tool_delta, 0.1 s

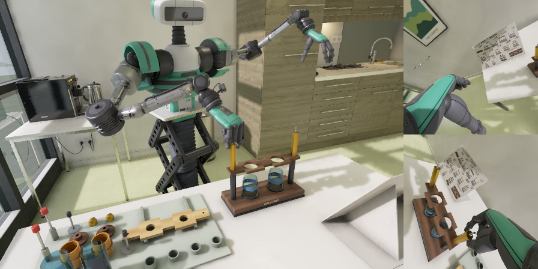R 85 321 674, 1 100 -2, 80 -2 -60, 3, tips 7 35 125, 26 59 126, 6 45 70, -10 42 62, -21 41 56. L 521 104 1096, 0 100 0, -61 0 79, 96, tips 15 12 123, 21 -106 124, 4 -106 125, -13 -107 122, -28 -104 102. Base. Camera 1309, -2 38 92, 100 5 0

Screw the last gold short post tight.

R500500500500500500497t513516494i495485494m500500499r500500499l500500499 L500500500 B500500500
